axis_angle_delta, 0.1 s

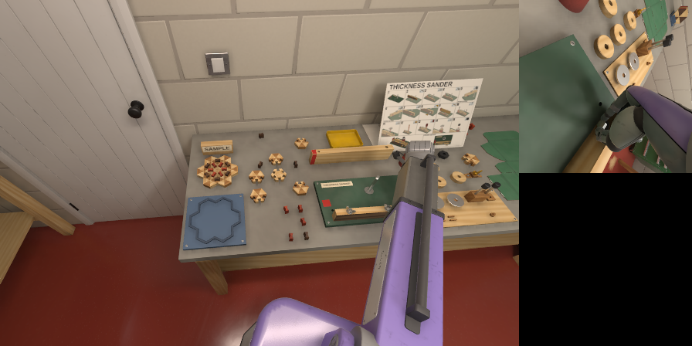R 633 -171 48, -50 16 -85, 33 -87 -36, 0, tips 15 34 122, 16 61 122, 7 35 83, -8 30 74, -17 31 66. Base. Camera 26 195 831, 57 20 -80, 33 -94 0

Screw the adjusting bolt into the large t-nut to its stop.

position: -0.2 0.3 -0.2; rotation: -0.92 -0.39 0.01 23.9; gripper: 0.0; thumb: 0.2 1.2 -0.4; index: 0.2 -1.0 -0.3; middle: 0.0 -0.2 -0.4; ring: 0.0 -0.1 -0.4; little: 0.1 0.0 -0.4
base: 0.0 0.0 0.0
